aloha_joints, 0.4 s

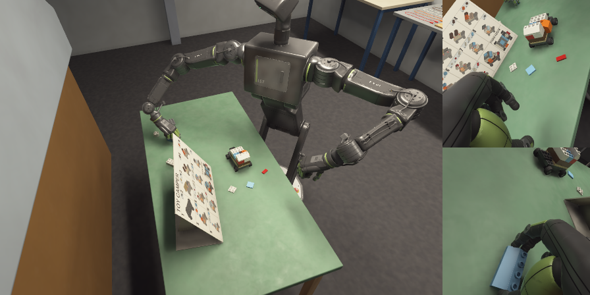R joints 35 71 -68 62 127 -73 -127, 319 -487 758, 1 0 -100, -12 99 0, 58, tips 15 12 124, 24 85 125, 6 85 125, -10 40 64, -21 39 58. L joints 81 80 -95 108 119 -59 -68, 369 301 941, -1 -1 -100, -12 99 -1, 25, tips 16 -19 124, 15 -74 125, 6 -44 74, -10 -40 66, -22 -39 59. Torso joints 456. Base. Camera 1105 407 1773, -59 -41 -69, -53 84 -5
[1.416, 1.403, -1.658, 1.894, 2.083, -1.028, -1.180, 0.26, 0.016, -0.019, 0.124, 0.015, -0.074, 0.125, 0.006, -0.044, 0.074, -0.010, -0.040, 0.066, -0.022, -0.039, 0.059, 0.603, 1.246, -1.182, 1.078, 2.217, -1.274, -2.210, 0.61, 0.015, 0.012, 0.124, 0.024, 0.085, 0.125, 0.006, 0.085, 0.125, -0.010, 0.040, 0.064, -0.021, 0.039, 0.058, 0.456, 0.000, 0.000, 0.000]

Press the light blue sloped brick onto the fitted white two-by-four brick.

[1.416, 1.404, -1.658, 1.895, 2.083, -1.028, -1.180, 0.26, 0.016, -0.019, 0.124, 0.015, -0.073, 0.125, 0.006, -0.044, 0.074, -0.010, -0.040, 0.066, -0.021, -0.039, 0.059, 0.618, 1.301, -1.173, 1.202, 2.186, -1.272, -2.157, 0.44, 0.018, 0.047, 0.116, 0.022, 0.066, 0.123, 0.006, 0.066, 0.121, -0.010, 0.040, 0.060, -0.021, 0.039, 0.054, 0.456, 0.000, 0.000, 0.000]
